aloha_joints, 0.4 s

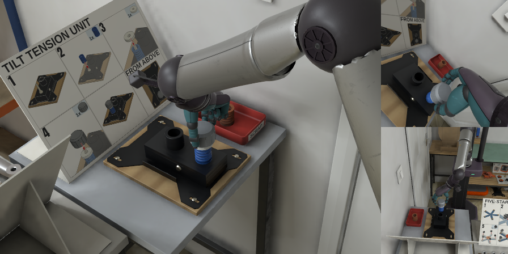R joints 5 36 0 89 -47 49 95, 605 -146 132, 0 0 -100, 34 -94 0, 62, tips 15 8 124, 24 85 126, 6 85 125, -10 41 60, -22 40 54. Torso joints 641. Camera 52 450 819, 54 -55 -64, -74 -67 -6
[0.093, 0.629, 0.004, 1.546, -0.820, 0.851, 1.661, 0.64, 0.015, 0.008, 0.124, 0.024, 0.085, 0.126, 0.006, 0.085, 0.125, -0.010, 0.041, 0.060, -0.022, 0.040, 0.054, 0.641]

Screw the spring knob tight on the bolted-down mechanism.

[0.568, 0.557, 0.392, 1.724, -0.806, 0.334, 0.756, 0.63, 0.015, 0.009, 0.124, 0.024, 0.084, 0.126, 0.006, 0.085, 0.125, -0.010, 0.040, 0.065, -0.021, 0.040, 0.059, 0.641]
